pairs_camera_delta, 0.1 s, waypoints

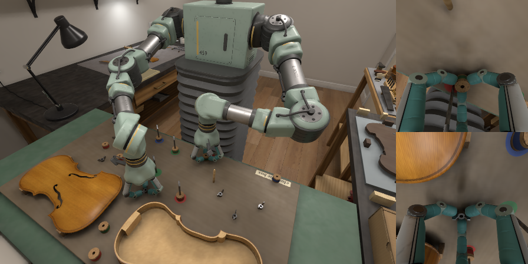R -174 198 649, 0 78 62, 77 -40 50, 19, tips 0 -19 132, 14 7 131, -16 9 132. L 31 104 761, 0 79 62, -83 35 -44, 20, tips 0 19 131, 15 -9 131, -16 -9 131. Base. Camera 1392, 0 -78 -62

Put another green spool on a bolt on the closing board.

R: position x=+0 y=-6 z=-5 rotation rx=-0.2 ry=+0.3 rz=+0.3 grip=+13 thumb thumb_x=+0 thumb_y=-9 thumb_z=+1 index index_x=+10 index_y=+6 index_z=+1 middle middle_x=-10 middle_y=+5 middle_z=+0 | L: position x=+0 y=-6 z=-5 grip=-14 thumb thumb_x=+0 thumb_y=-5 thumb_z=-3 index index_x=-7 index_y=+4 index_z=-4 middle middle_x=+6 middle_y=+3 middle_z=-4 | base forward=+0 left=+0 turn_left=+0.0
